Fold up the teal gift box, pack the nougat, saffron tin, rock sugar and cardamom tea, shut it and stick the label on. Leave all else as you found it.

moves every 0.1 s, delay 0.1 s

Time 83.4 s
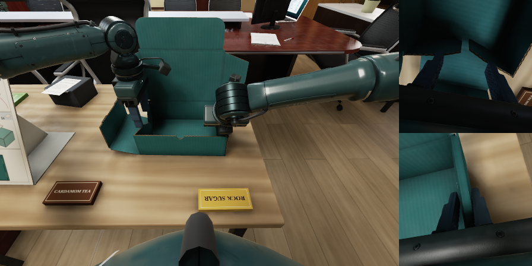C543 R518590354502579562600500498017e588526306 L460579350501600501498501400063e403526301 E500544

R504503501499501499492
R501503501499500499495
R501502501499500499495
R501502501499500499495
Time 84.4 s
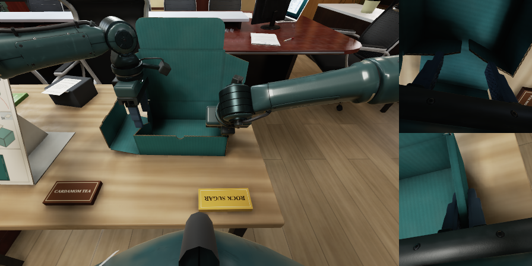C543 R519590354501579562600500498009e589526306 L460579351501600501498501400064e403526301 E500544

R501517501499500499507
R501518501
R501519501
R501519501
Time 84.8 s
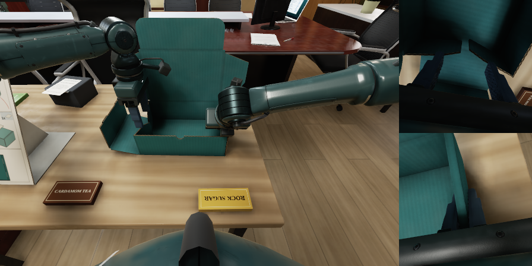C543 R519592354502580560600500497010e589527306 L460580351501600501498501400063e403526301 E500544

R501520502
hold
hold
R501519502
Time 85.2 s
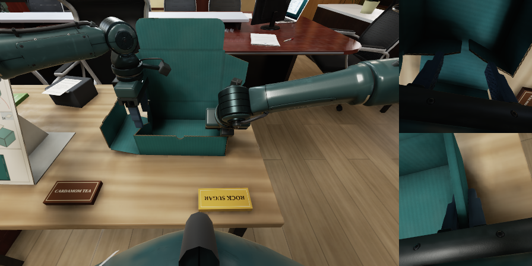C543 R519592354502580560600500497010e589527306 L460580351501600501498501400063e403526302 E500544

R501515502502500499504 L499505500
R501508502 L499500500
R501504502 L495489498
L490472495
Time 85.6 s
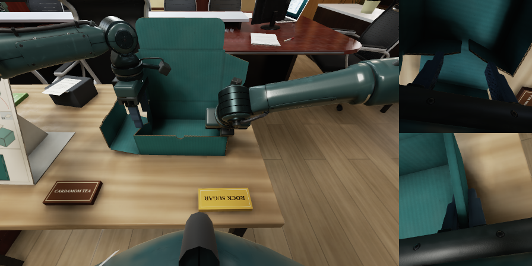C543 R519592354502581559600500497010e589527305 L460579350501600500498500400064e402525300 E500544

L487467494499493499528
L489477496498481498500
L489489499497472497500e494493494
L490493500496469497500e494494494
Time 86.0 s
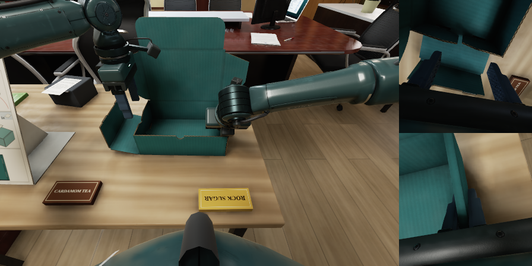C543 R519592354502581559600499498009e589527306 L455568348503600499515499401080e399521297 E500544

L488494500496468497500e492497493
L488495500496468497500e492500494
L487496501496468497500e491498492
L487497502496469497500
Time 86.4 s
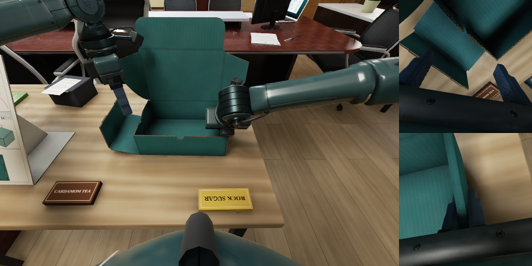C543 R519592354502581559600499498009e589527306 L450565348509600496558491419092e395520294 E500544

L487498502497469497500
L487500502497468497500
L489501502496468497500
L490502503496469497500
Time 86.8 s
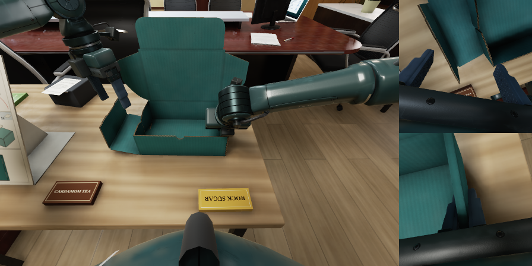C543 R519592354502581559600499498009e589527306 L444564348516599496588484454092e391521291 E500544

L489506504496471496500
L488513505497474495500e490504491
L490523506497481494500
L495533506499492493500
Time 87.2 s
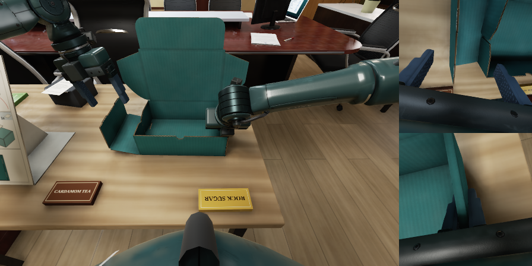C543 R519592354502581559600499498009e589527306 L440568350523597499597477493092e388524287 E500544

L498531505500498494500
L500516503
hold
hold
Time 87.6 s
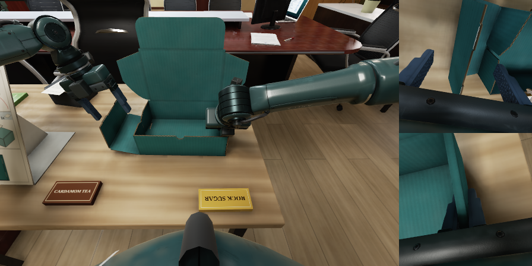C543 R519592354502581559600499498009e589527306 L439577352530595499595470498092e386528287 E500544

L500501500
L502508500500500499500
L506521500499500496500
L507530500499500495500
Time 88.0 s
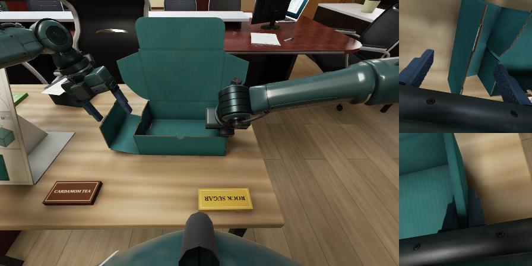C543 R519592354502581559600499498009e589527306 L440581352532595499595468497092e386530287 E500544

L505530501
L508523500
L516514500
L519507500e506498506
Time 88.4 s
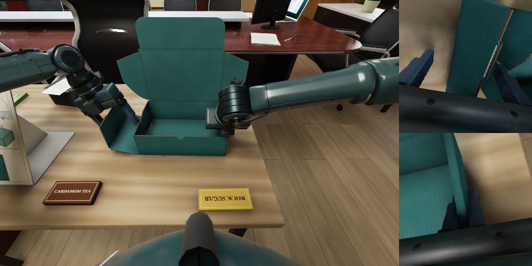C543 R519592354502581559600499498009e589527306 L444591352534594498594466498092e387534289 E500544

L516503500
L511499500500501499500
L506494500500500498500
L504490501500500498500
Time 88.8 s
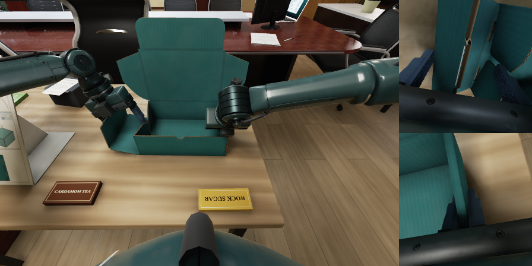C543 R519592354502581559600499498009e589527306 L449590352535593499593465497092e388533290 E500544

L504488501500500498500
L507486502503499495500
L509482504509496491500
L512480506514493488500
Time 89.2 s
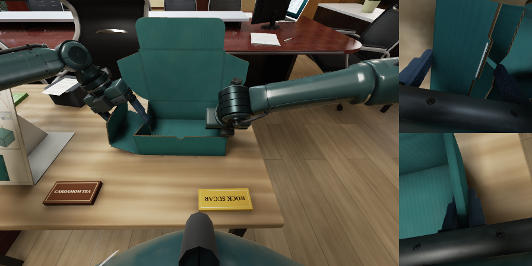C543 R519592354502581559600499497009e589527306 L452584352542591505591458497092e386533288 E500544

L514480506517491488500
R500504502 L516482506518490488500
L516484506518489489500
L516488505517488490500e490500485
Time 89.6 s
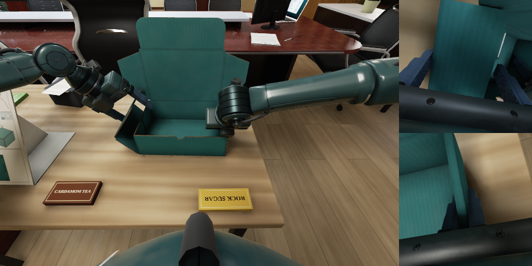C543 R519592354502581559600499497009e589527306 L458576355553578534583444498092e379534280 E500544

L516490503516488491500e492497487
Re498500500 L515493501514489492493e494500492
L512496500511491492500
L506501500507494493470
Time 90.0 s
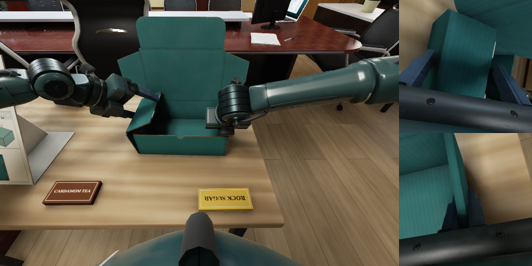C543 R519592354502581559600499497009e588526306 L463573355554562557576435498085e377534275 E500544

L497506500
L494507500
L497505500
hold
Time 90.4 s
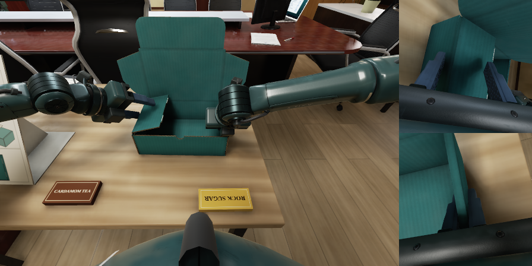C543 R519592354502581559600499498009e588526306 L462574355555558560574433498060e375536273 E500544

L500502501500500500500
hold
hold
hold
L502504500499500509500
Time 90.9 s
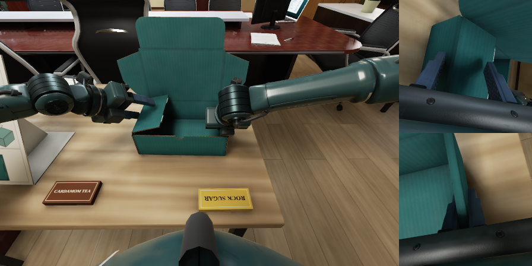C543 R519592354502581559600499498009e588526306 L462574355555558560574433497060e375536273 E500544

L504506500500500517500
L505507501501501522500
L503509501500500524496
L501512501500500526500e522485527
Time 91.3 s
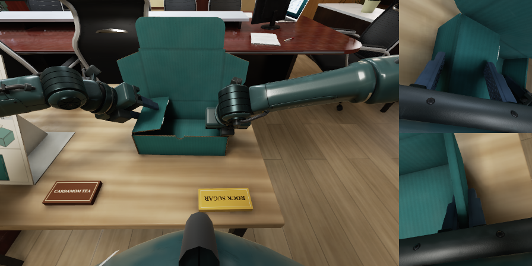C543 R519592354502581559600499498009e588526306 L463577355536571560590457497059e381532281 E500544

L500513501501500526491e523485526
L498515501501500524500e523489524
L498517500500500521489e521493521
L496518501500500516500e515498515
